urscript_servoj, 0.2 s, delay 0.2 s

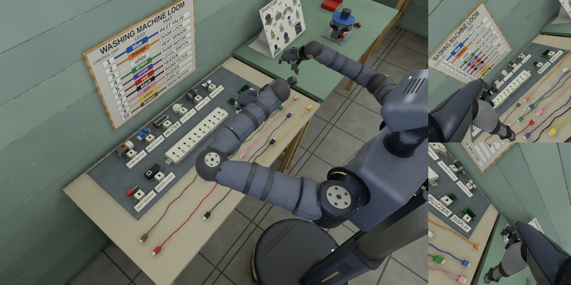R joints 55 48 -46 88 37 -74 17, 657 -369 247, 6 -31 -95, 99 10 3, 63, tips 15 -6 125, 15 99 126, 6 44 74, -10 40 66, -22 39 60. L joints 94 34 -79 119 63 -97 80, 499 81 370, 0 1 -100, -100 -1 0, 63, tips 15 6 125, 15 -99 126, 6 -43 75, -10 -40 66, -22 -39 60. Torso joints 781. Base. Camera 42 677 1194, 43 -40 -81, -65 -76 3
servoj([0.9651, 0.8339, -0.7979, 1.5386, 0.6413, -1.2998, 0.2945]) # right
rq_move(89) # right
set_thumb([0.015, -0.006, 0.125]) # right
set_index([0.015, 0.099, 0.126]) # right
set_middle([0.006, 0.044, 0.074]) # right
set_ring([-0.010, 0.040, 0.066]) # right
set_little([-0.022, 0.039, 0.060]) # right
servoj([1.6444, 0.5996, -1.3722, 2.0739, 1.0938, -1.6846, 1.4006]) # left
rq_move(89) # left
set_thumb([0.015, 0.006, 0.125]) # left
set_index([0.015, -0.099, 0.126]) # left
set_middle([0.006, -0.043, 0.075]) # left
set_ring([-0.010, -0.040, 0.066]) # left
set_little([-0.022, -0.039, 0.060]) # left
set_torso([0.781])
set_base([0.000, 0.000, 0.0000])

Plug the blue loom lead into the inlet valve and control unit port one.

servoj([0.9723, 0.7875, -0.8543, 1.4745, 0.5410, -1.2544, 0.2546]) # right
rq_move(155) # right
set_thumb([0.015, 0.011, 0.125]) # right
set_index([0.015, 0.080, 0.126]) # right
set_middle([0.006, 0.043, 0.075]) # right
set_little([-0.021, 0.039, 0.060]) # right
servoj([1.5717, 0.5219, -1.5354, 1.9485, 0.9445, -1.6771, 1.3693]) # left
rq_move(155) # left
set_thumb([0.015, -0.011, 0.125]) # left
set_index([0.015, -0.080, 0.126]) # left
set_little([-0.021, -0.039, 0.060]) # left
set_torso([0.780])
